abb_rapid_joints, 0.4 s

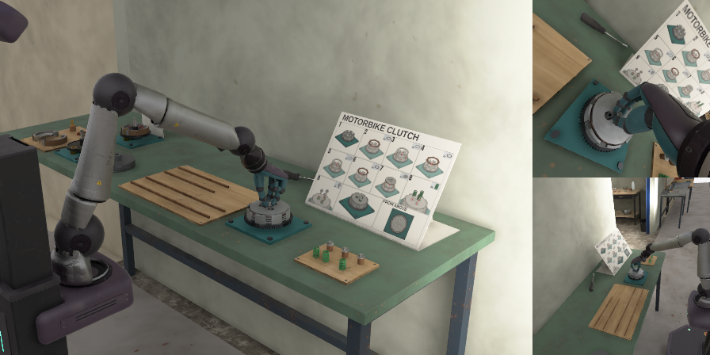R joints 28 18 10 99 19 29 -35, 573 -128 68, 1 -2 -100, 100 3 1, 5, tips 16 37 125, 24 56 125, 7 58 125, -10 43 56, -22 41 51. Torso joints 540. Base. Camera -635 -1314 787, 66 66 -36, 70 -71 0
MoveAbsJ [27.5,18.3,9.6,98.5,18.7,28.9,-35.0], vmax, fine, tool0;
g_MoveTo 5.3;
Set_thumb [15.5,36.8,124.8];
Set_index [24.0,56.3,125.1];
Set_middle [6.6,57.9,124.9];
Set_ring [-10.1,42.9,56.2];
Set_little [-21.8,41.5,51.1];
Set_torso [539.6];
Set_base [0.0,0.0,0.0];

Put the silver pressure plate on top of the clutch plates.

MoveAbsJ [27.5,18.4,9.6,98.5,18.6,28.9,-35.0], vmax, fine, tool0;
g_MoveTo 15.9;
Set_thumb [15.7,31.8,124.1];
Set_index [24.1,61.6,124.3];
Set_middle [6.7,63.9,124.9];
Set_ring [-10.2,43.2,56.1];
Set_little [-21.1,40.7,51.9];
Set_base [-0.1,0.0,0.0];
